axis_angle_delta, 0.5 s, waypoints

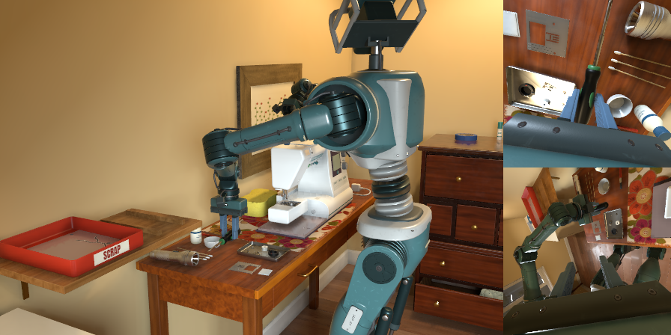R 361 -125 1123, -1 70 -71, 0 -71 -70, 45. L 468 64 825, 0 0 -100, 100 3 0, 29. Base. Camera -365 1397 1382, 48 -85 -21, -87 -49 -2

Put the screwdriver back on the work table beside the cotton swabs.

right position: 0.0 0.0 0.0; rotation: -0.01 0.16 0.99 0.1
left position: 1.1 0.2 -3.0; rotation: -0.92 0.23 -0.32 0.1; gripper: 0.0
base: 0.0 0.0 0.0
